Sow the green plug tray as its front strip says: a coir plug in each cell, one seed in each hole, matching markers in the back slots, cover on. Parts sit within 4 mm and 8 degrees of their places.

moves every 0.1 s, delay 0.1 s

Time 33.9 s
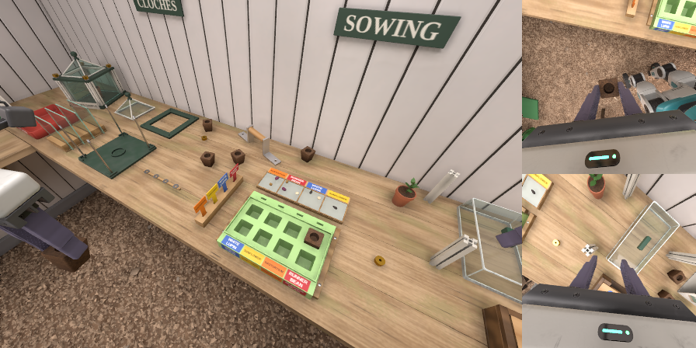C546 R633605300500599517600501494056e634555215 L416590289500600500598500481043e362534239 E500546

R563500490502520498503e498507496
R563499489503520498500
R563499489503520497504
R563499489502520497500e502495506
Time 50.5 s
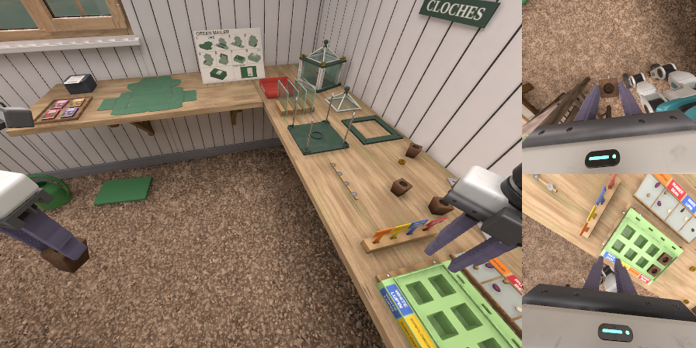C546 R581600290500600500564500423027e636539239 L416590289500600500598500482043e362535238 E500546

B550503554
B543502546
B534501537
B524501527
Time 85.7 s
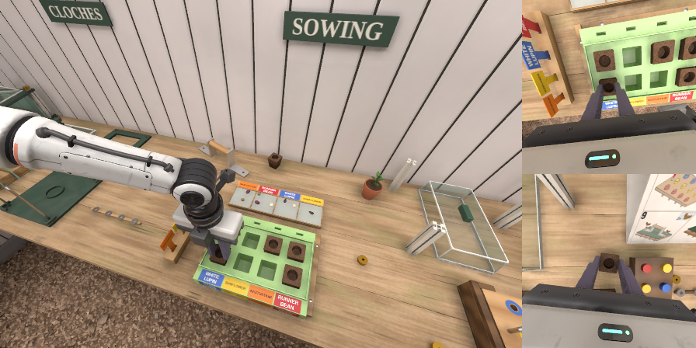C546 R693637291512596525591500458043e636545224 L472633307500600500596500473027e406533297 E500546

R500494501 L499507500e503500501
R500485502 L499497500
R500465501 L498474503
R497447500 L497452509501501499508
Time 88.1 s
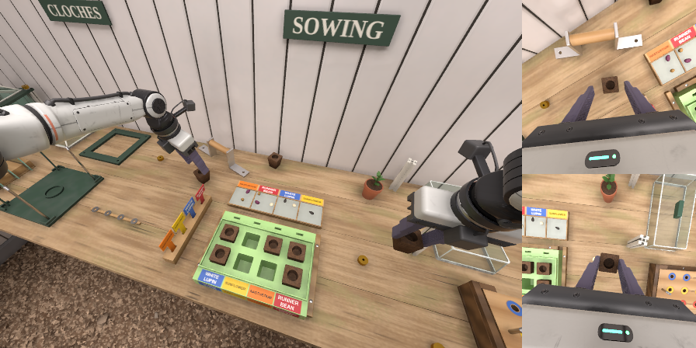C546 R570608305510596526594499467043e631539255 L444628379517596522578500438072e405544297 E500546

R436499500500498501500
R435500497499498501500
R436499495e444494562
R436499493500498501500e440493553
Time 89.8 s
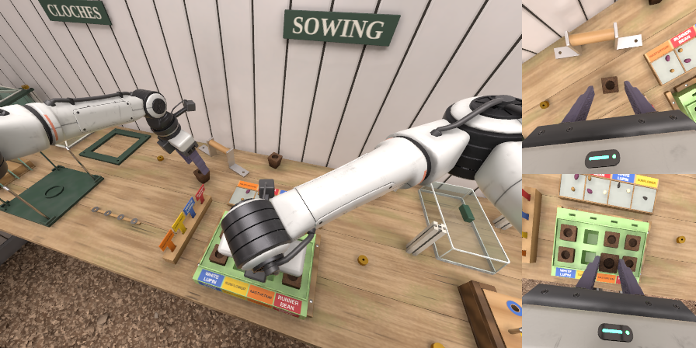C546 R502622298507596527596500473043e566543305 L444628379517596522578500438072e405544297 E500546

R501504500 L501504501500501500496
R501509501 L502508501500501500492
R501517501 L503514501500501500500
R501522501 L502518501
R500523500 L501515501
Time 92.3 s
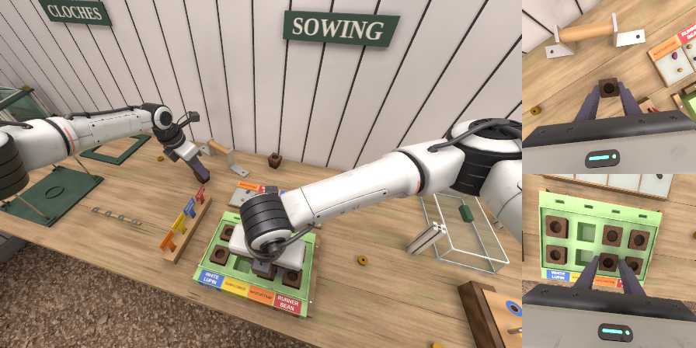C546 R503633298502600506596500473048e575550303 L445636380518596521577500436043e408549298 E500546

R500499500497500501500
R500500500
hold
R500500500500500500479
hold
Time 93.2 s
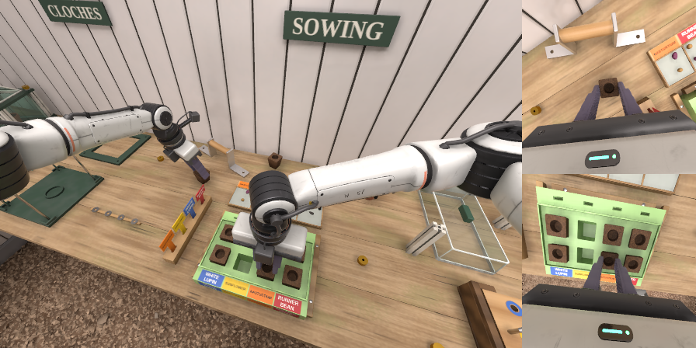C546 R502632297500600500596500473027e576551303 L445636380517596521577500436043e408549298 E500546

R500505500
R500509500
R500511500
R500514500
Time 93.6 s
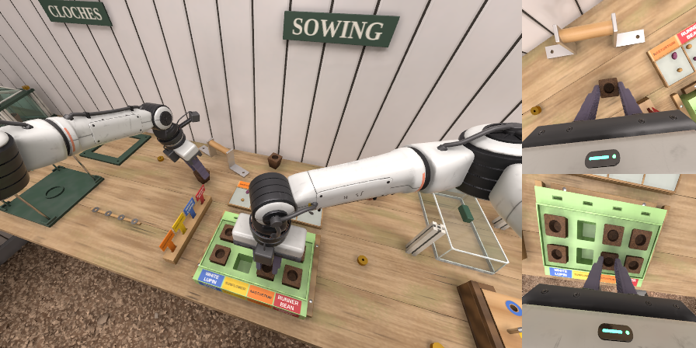C546 R502633298500600500596500473027e576552303 L445636380517596522577500436043e408549298 E500546

R500515500
hold
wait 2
R500508500 L500495502
R500499500 L500485502
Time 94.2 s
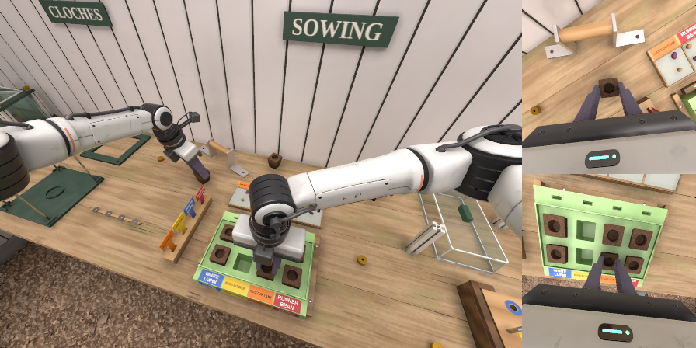C546 R502634298500600500596500473027e576552303 L445636380517596522577500436043e408549299 E500546

R500477500 L499465501
R503454500 L501446498
R516447498 L508440489500499500500e488465494
R531454496e532472492 L516449479499496500500e487464490
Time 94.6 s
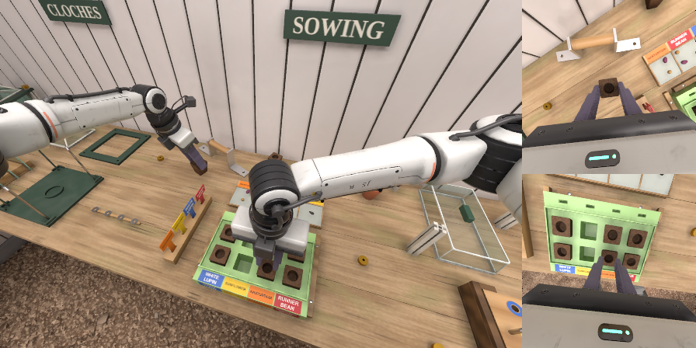C546 R504620297500600500596500473027e580543302 L446618379517596522577501437043e403538296 E500546

R546469496e547478482 L525468465499493500500
R556482495 L533486454499492500500e486480489
R561489493 L537497449499491500500e492482492
R561491494 L538499449499491499500e499482496
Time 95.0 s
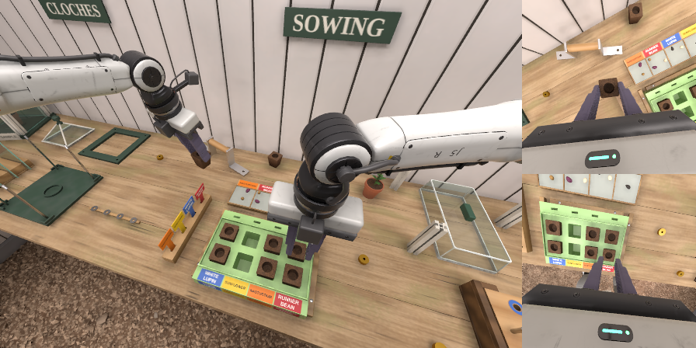C546 R521608296500600500596500473027e596536295 L455606366515596523583501444043e398529292 E500546

R561493493 L538502448499491499500
R561492494 L538500449499490500500
R561492494 L538501449499490500500
R561491494 L538501449499490500500e523487508
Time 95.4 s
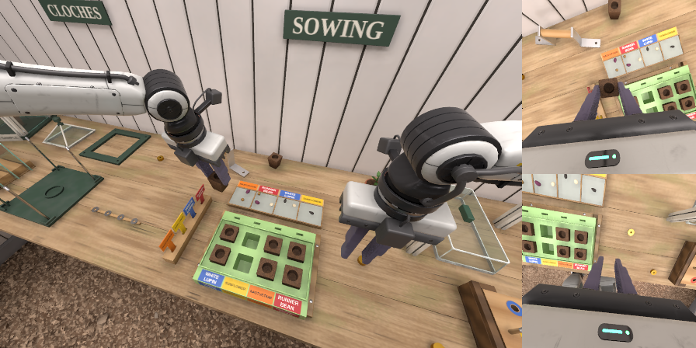C546 R547605293499600500596501473027e621537274 L472606343512596525590500456043e400522292 E500546

R560491494 L537503450499491499500e527487509
R557492494 L534508453500491499500
R544494495 L525522466500493500500
R529497497 L515535480499496500500
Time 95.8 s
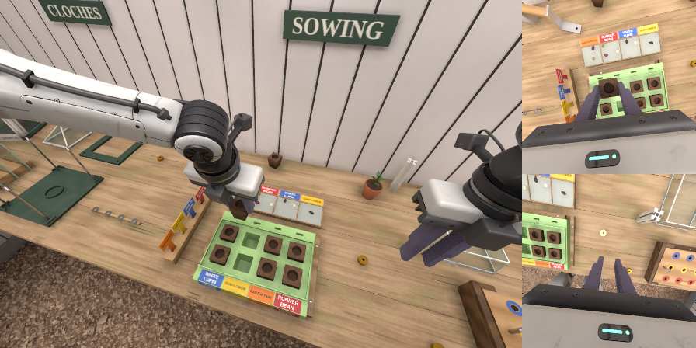C546 R576601290499600500596501473027e635540242 L489609320508596527596501471043e415518297 E500546

R514499500 L506533491
L501522498
L500510500
L500503500
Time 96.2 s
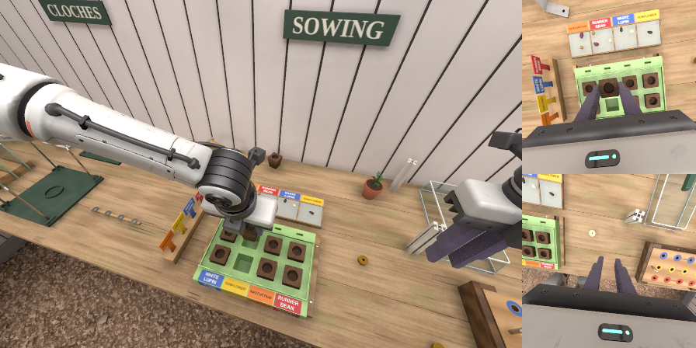C546 R581600290500600500596500473027e636540239 L492621316507596527596500473043e419524300 E500546

R500500500
hold
hold
L500504500
L499509499e502502501
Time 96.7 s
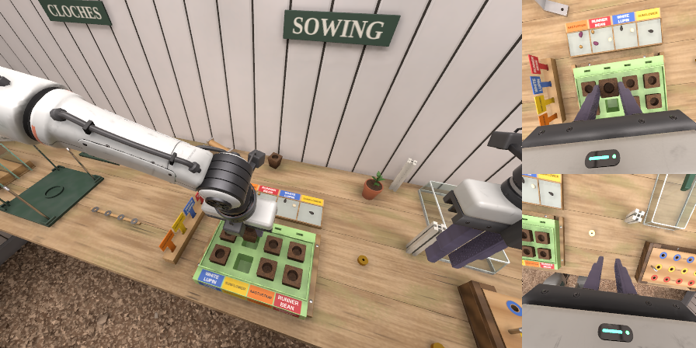C546 R581600290500600500596500473027e636540239 L492622316507596526596500473043e419525300 E500546

L499516499
L499522499
L500523500
L500520500
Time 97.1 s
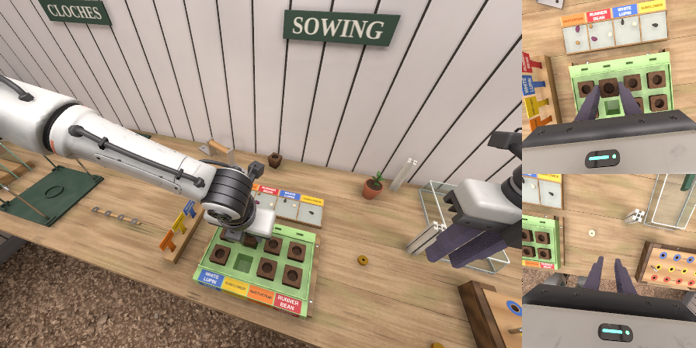C546 R581600290500600500596500473027e636540239 L491630316507596526596500473043e420530301 E500546

L500513500
L500507500500500500510
L500503500500500500505
hold
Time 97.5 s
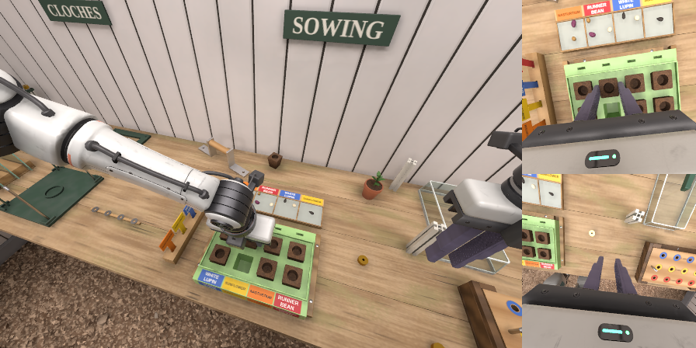C546 R581600290500600500596500473027e636540239 L491634316507596526596500473044e421532302 E500546

hold
hold
hold
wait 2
L499498501493500502500
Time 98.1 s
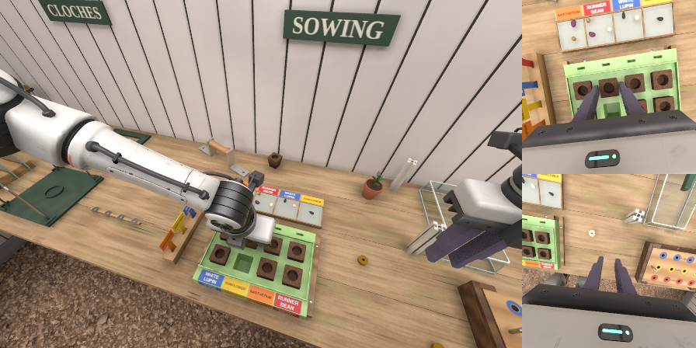C546 R581600290500600500596500473027e636540239 L491634316507596526596500473048e421533302 E500546

L499495501485500504500
L501493501482500505500
L501493500483500505500e510499502
L501495499490500503500
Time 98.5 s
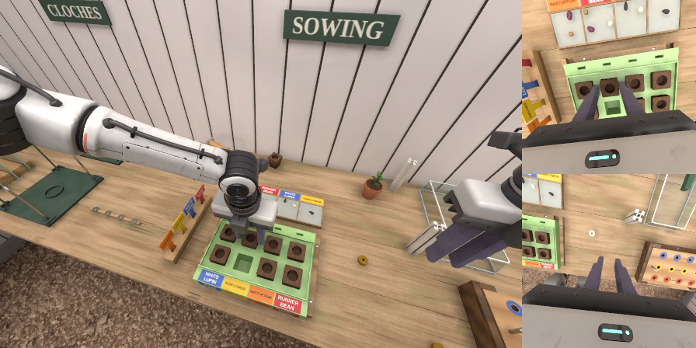C546 R581600290500600500596500473027e636540239 L491632316501600503596500473048e424532302 E500546

L501498500497500501500
hold
hold
L500500500500500500479
hold
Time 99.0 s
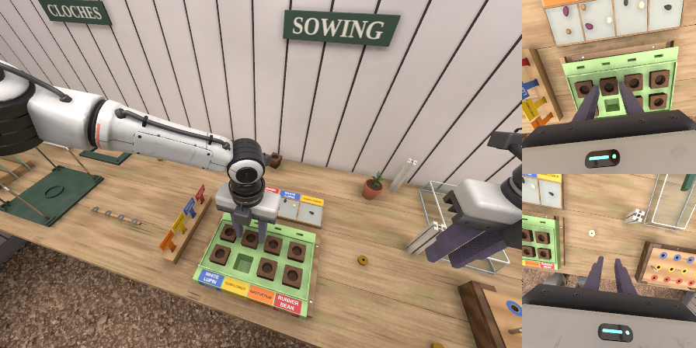C546 R581600290500600500596500473027e636540239 L491631316500600500596500473048e425532303 E500546

hold
hold
hold
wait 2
L500502500
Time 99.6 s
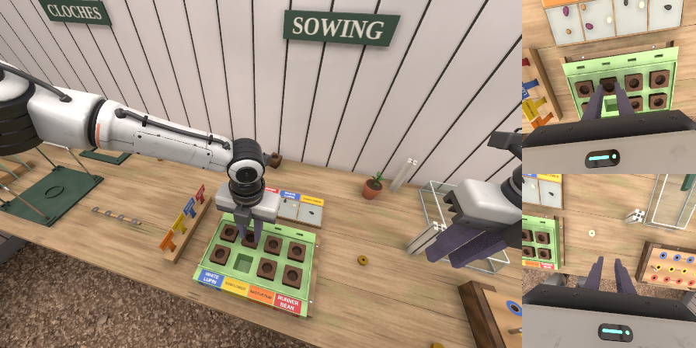C546 R581600290500600500596500473027e636540239 L491631316500600500596500473027e425532303 E500546

L500505500
L500509500
L500511500
L500513500
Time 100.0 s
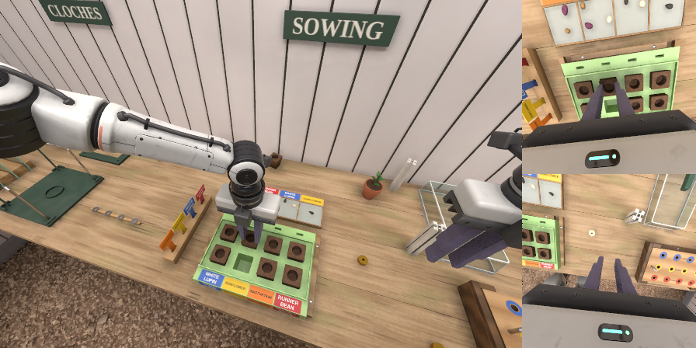C546 R581600290500600500596500473027e636540240 L492633317500600500596500473027e425533303 E500546

L499514500
hold
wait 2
L499507499
L499498499
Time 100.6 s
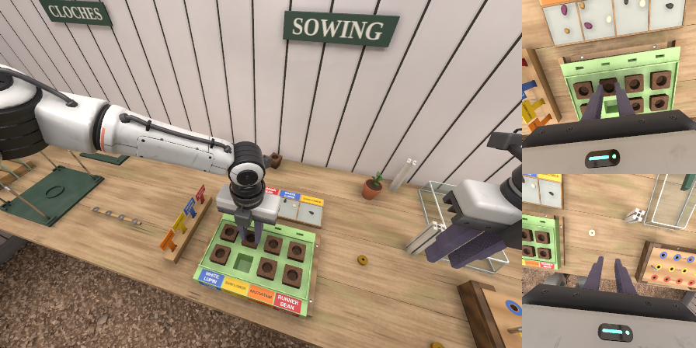C546 R581600290500600500596500473027e636540240 L492633317500600500596500473027e425534303 E500546

L499476500
L497452500e488471493
L484446494500499500500e476466488
L470454488500497500500
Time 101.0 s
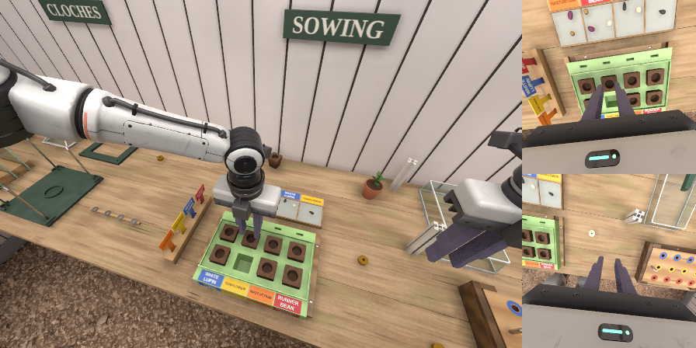C546 R581600290500600500596500473027e636540239 L491622316500600500596500473027e422527301 E500546

L455470484500495500500
L446484481499495500500
L442490479499495501500e445494468
L441491478499494501500e447496462
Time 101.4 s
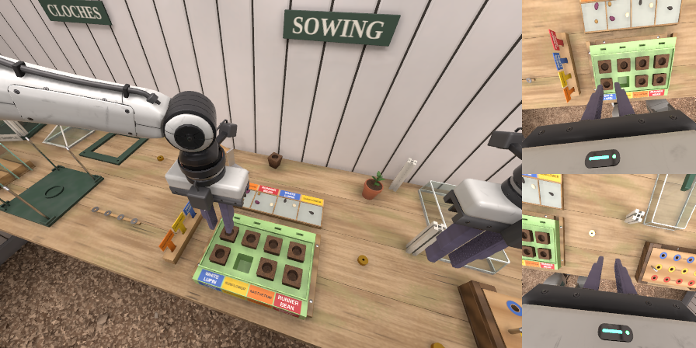C546 R581600290500600500596500473027e636540239 L470608309501600501598499479027e397518288 E500546

L441492478499494501500e447502456
L441492479499494501500e448508450
L441492479499494501500e453514445
L441492479499495501500e457522440
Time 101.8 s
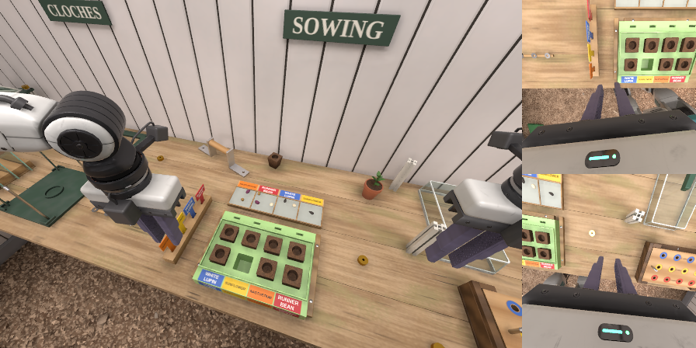C546 R581600290500600500596500473027e636540239 L445603299501600501599499488027e374522266 E500546

L442492479499495501500e464527437
L445493480499495501500
L457495484499496501500
L471497489499497502500
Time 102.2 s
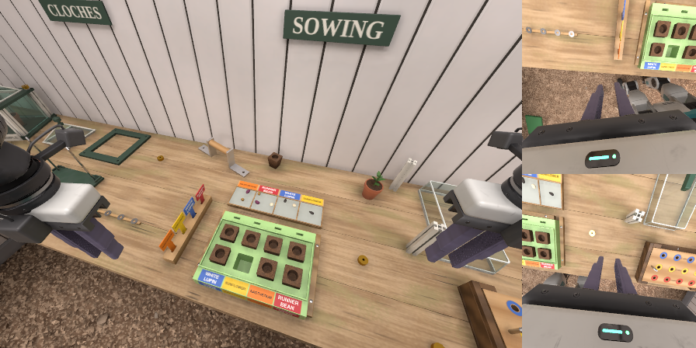C546 R581600290500600500596500473027e636540239 L424600292501600501600499495027e364532245 E500546

L485499495
hold
hold
L499500500500500500500
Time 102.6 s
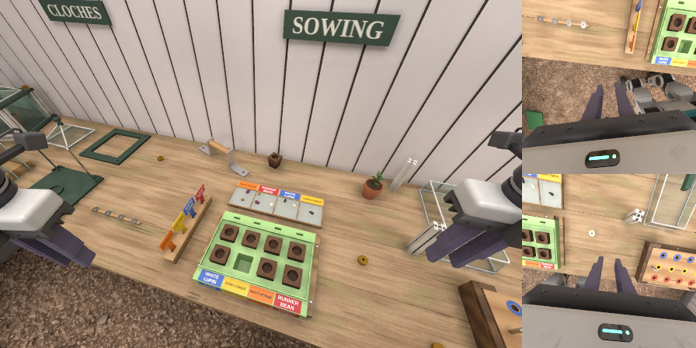C546 R581600290500600500596500473027e636540239 L416599289500600500600500497027e361537237 E500546

hold
L500500500
hold
B500500493
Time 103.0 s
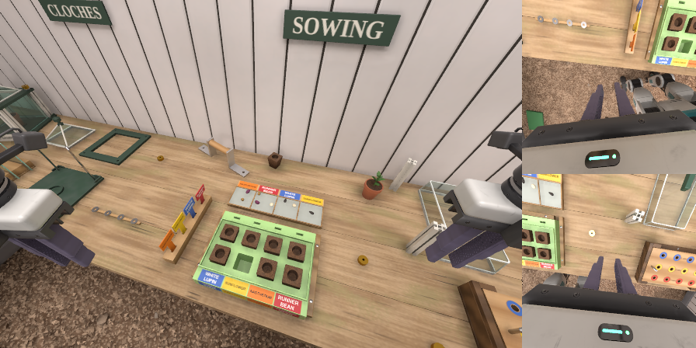C546 R581600290500600500596500473027e636540239 L416599289500600500600500497027e361537237 E500546

B500500481
B500500466
R501500499 L501500501 B500500454
B500500444
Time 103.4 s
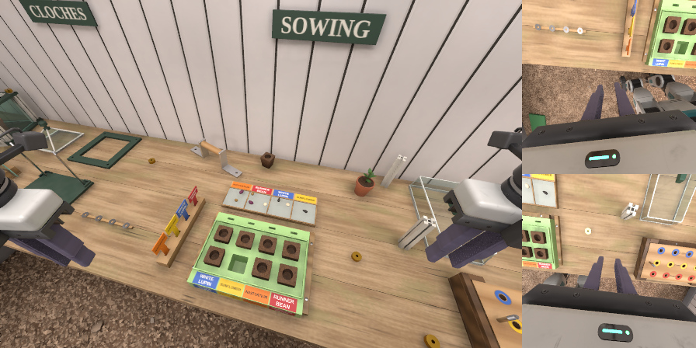C546 R581600290500600500596500473027e636540236 L416599289500600500600500497027e362537240 E500546

B500500436
B500500430
L501500500 B500500427
B500500427
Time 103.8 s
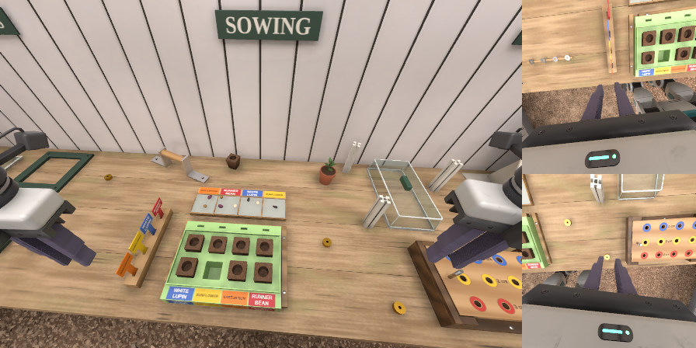C546 R581600289500600500596500473027e636540235 L416599289500600500600500497027e362537241 E500546

B500500429
B500500434
B500500442
B500500453
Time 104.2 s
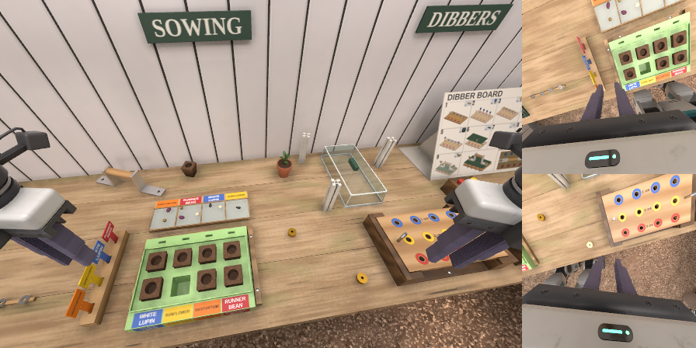C546 R581600289500600500596500473027e636540239 L416599289500600500600500497027e361537237 E500546

L499500500 B500500465
B500500478
L499500499 B500500491
R499500501 L499500499
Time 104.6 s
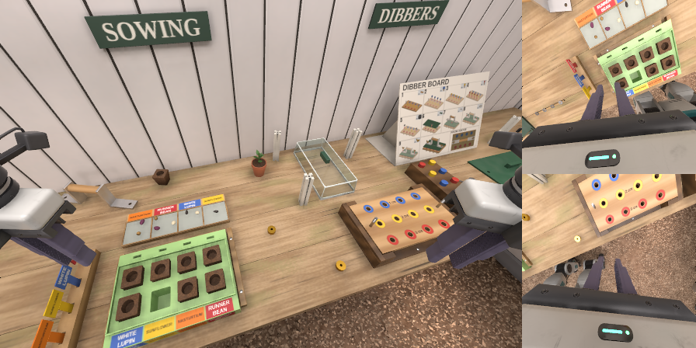C546 R581600289500600500596500473027e636540239 L416599289500600500600500497027e361537237 E500546

hold
hold
hold
L499502510501500500503
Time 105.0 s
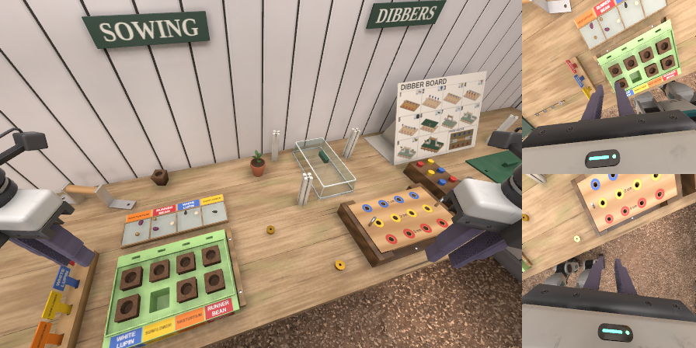C546 R581600290500600500596500473027e636540239 L416599289500600500600500497027e361537237 E500546

L498504522502500500509
L497507537503500500500
L495510551505501500516
L494511558506501500500
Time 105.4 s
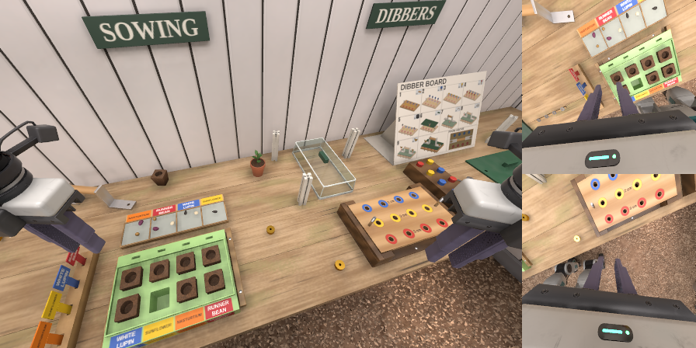C546 R581600290500600500596500473027e636540239 L415602301500600503600500497043e363533246 E500546

L495511560506500500507e513486534
L495511561506500500500e514488533
L494511562507500500506e515493532
L494511561507501500500e516497531
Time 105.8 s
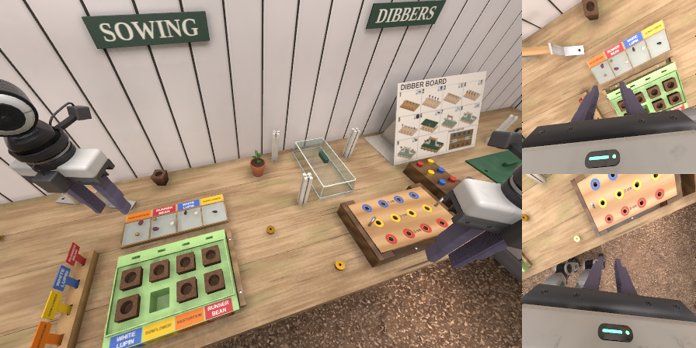C546 R581600290500600500596500473027e636540239 L412606324500600510600500496050e368529257 E500546

L495511561507501500507e519500533
L495511561507500499500e521502533
L495511561507500499507
L494512560507500500500
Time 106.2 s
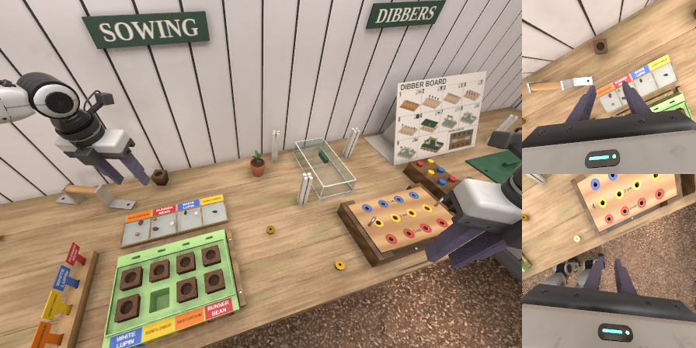C546 R581600290500600500596500473027e636540239 L410611350501598518600500496063e376528272 E500546

L495515556506501500500
L497525542505500500500
L497533526504500500500
L498529512e509513508
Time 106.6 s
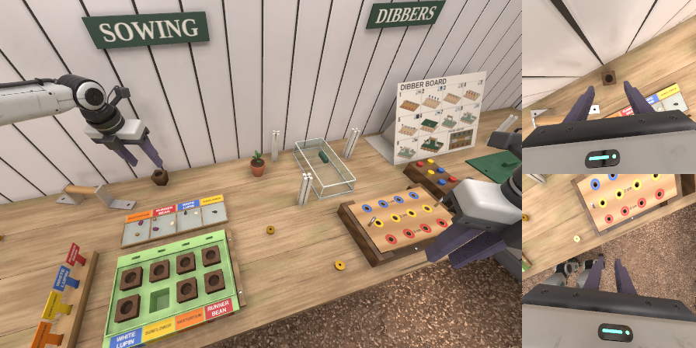C546 R581600290500600500596500473027e636540239 L408619372502597525600500495070e387535285 E500546

L499519504
L500509501
hold
hold
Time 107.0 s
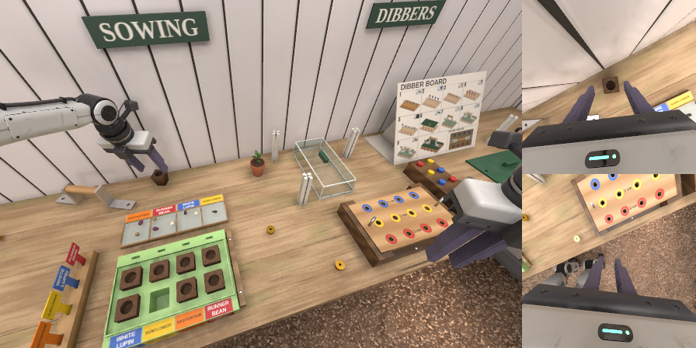C546 R581600290500600500596500473027e636540239 L407628376502596527600500495070e390539288 E500546

hold
hold
L501504501500499500497
L502508501500499500494
L502514501
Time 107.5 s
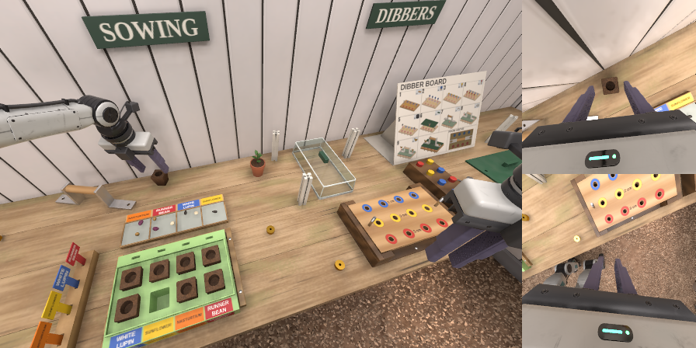C546 R581600290500600500596500473027e636540239 L408630376501596527600500496065e391540288 E500546

L501517502
L501515502
L501509500
L500504500
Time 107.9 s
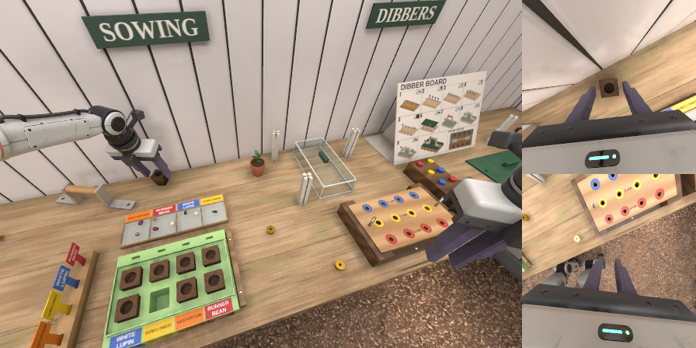C546 R581600290500600500596500473027e636540239 L408635376501596527600500496064e392543289 E500546

hold
hold
L501500500500499500475
hold
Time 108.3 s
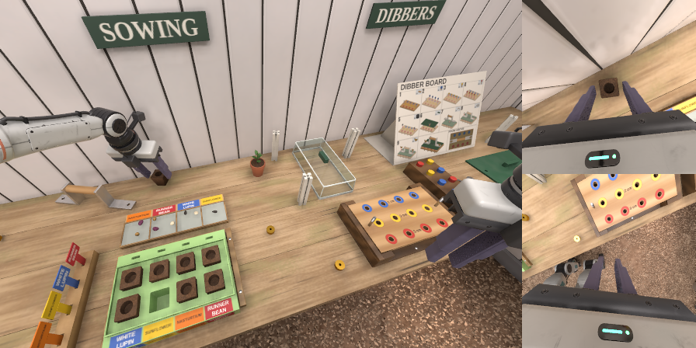C546 R581600290500600500596500473027e636540239 L408636376501596527600500496064e392544289 E500546

L500499500
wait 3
L500500500500500500495
hold
hold
L500495500
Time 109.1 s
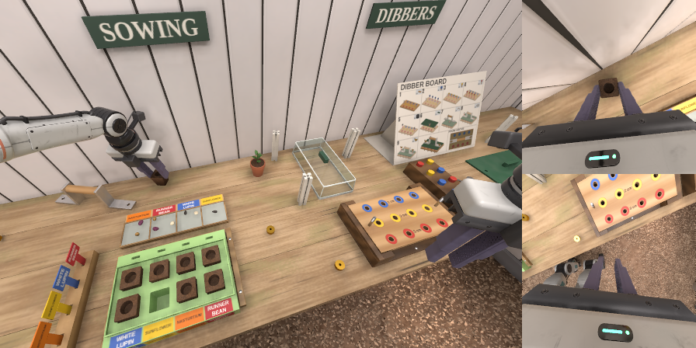C546 R581600290500600500596500473027e636540239 L408636376501596527600500497043e392544289 E500546

L500487500
L500468500
L500451498e493473494
L500443492
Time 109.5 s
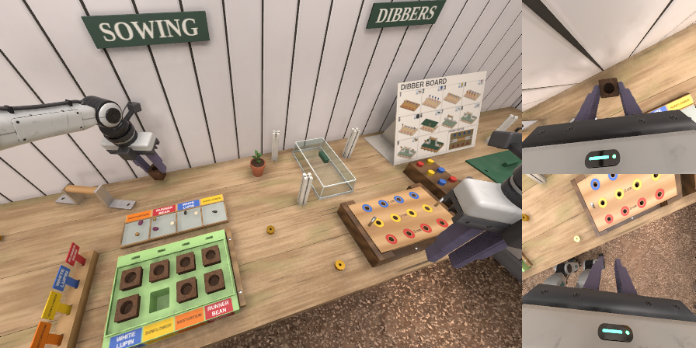C546 R581600290500600500596500473027e636540239 L408623376501596528600500497043e390537287 E500546

L502446482498500500500
L503459466496500501500
L504472451495499500500e476482472
L504482443494499500500e475486468
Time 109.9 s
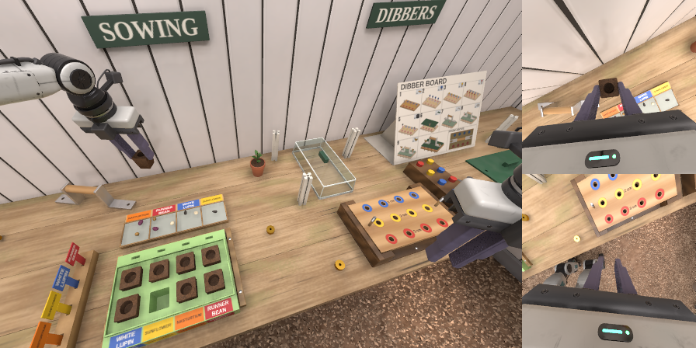C546 R581600290500600500596500473027e636540239 L410604362500597524600501497043e381527277 E500546

L504487439493499500500e477492468
L505490438493499500500e478497467
L505490438493499500500e480500467
L505490438493499500500e482504468
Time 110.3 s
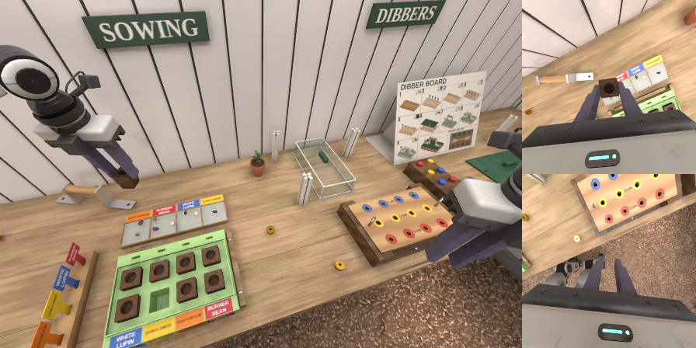C546 R581600290500600500596500473027e636540239 L412599339500598517600501499043e373525266 E500546

L505490439493499499500e484506468
L505489439493499499500
L505489438492499500500
L505489439492499500500
